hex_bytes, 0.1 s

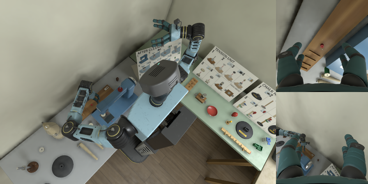R 169 671 627, -95 28 12, 9 -9 99, 112, tips 19 -66 131, 19 66 131, -19 66 131, -19 -66 131. L -224 1207 424, -1 100 -8, 100 0 -8, 102, tips 19 58 131, 19 -59 131, -19 -59 132, -19 59 132. Base. Camera 1290, 11 92 38, 99 -12 0

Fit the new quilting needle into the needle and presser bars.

8008008008008008000008008008008008008008008008008008008008058088077FF89F85D3F98007CC8038008308038008308038007D1803800800800
